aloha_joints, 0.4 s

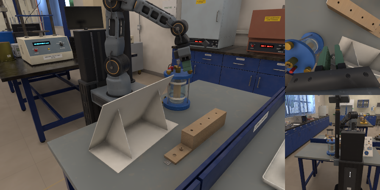R joints -27 -3 121 3 48 -11, 397 176 1111, 20 14 -97, 59 -81 0, 15. Torso joints 539. Base. Camera 875 -553 1334, -68 62 -39, 68 74 -3
[-0.463, -0.054, 2.108, 0.050, 0.840, -0.196, 0.16, 0.539, 0.000, 0.000, 0.000]

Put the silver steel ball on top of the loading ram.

[-0.725, -0.147, 2.120, 0.030, 0.911, -0.099, 0.12, 0.539, 0.000, 0.000, 0.000]
